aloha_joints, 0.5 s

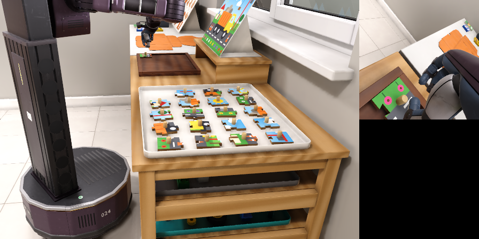R joints 81 40 -97 111 77 -41 2, 447 -2 805, 1 5 -100, 33 94 5, 13, tips 14 22 90, 14 57 92, 5 37 62, -9 34 56, -18 32 50. Torso joints 558. Base. Camera -527 -1275 1161, 63 65 -43, 73 -69 2
[1.413, 0.705, -1.691, 1.945, 1.352, -0.717, 0.042, 0.16, 0.014, 0.022, 0.090, 0.014, 0.057, 0.092, 0.005, 0.037, 0.062, -0.009, 0.034, 0.056, -0.018, 0.032, 0.050, 0.558, 0.000, 0.000, 0.000]

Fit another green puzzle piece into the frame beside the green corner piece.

[1.413, 0.708, -1.690, 1.950, 1.350, -0.716, 0.043, 0.16, 0.014, 0.022, 0.090, 0.014, 0.058, 0.091, 0.005, 0.037, 0.062, -0.009, 0.034, 0.056, -0.018, 0.032, 0.050, 0.558, -0.033, -0.043, 0.000]
